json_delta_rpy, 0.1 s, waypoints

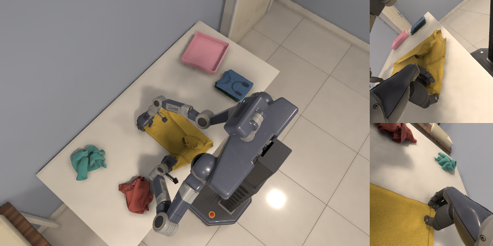R 584 130 16, 1 3 -100, 25 97 4, 27, tips 15 26 124, 21 68 126, 4 68 125, -12 68 122, -28 70 109. L 288 215 16, 1 -4 -100, -18 98 -4, 31, tips 14 -24 124, 21 -70 125, 4 -70 125, -13 -70 122, -28 -72 109. Base. Camera -60 551 1747, 25 -32 -91, -75 -66 2

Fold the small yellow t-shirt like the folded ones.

{"right": {"position": {"x": -0.4, "y": 0.1, "z": -3.7}, "rotation": {"roll": 0.8, "pitch": -0.2, "yaw": -0.5}, "grip": 0.29, "thumb": {"thumb_x": -0.1, "thumb_y": -0.3, "thumb_z": 0.2}, "middle": {"middle_x": 0.0, "middle_y": 0.6, "middle_z": 0.0}, "little": {"little_x": 0.1, "little_y": 0.2, "little_z": 0.0}}, "left": {"position": {"x": -0.2, "y": -0.4, "z": -2.6}, "rotation": {"roll": -0.3, "pitch": -0.1, "yaw": 0.0}, "grip": 0.32, "thumb": {"thumb_x": 0.9, "thumb_y": -0.1, "thumb_z": 0.1}, "index": {"index_x": 0.0, "index_y": -0.1, "index_z": 0.0}, "middle": {"middle_x": 0.0, "middle_y": -0.1, "middle_z": 0.0}, "ring": {"ring_x": 0.0, "ring_y": -0.1, "ring_z": 0.0}, "little": {"little_x": 0.1, "little_y": -0.2, "little_z": 0.0}}, "base": {"forward": 0.4, "left": -0.6, "turn_left": 0.0}}
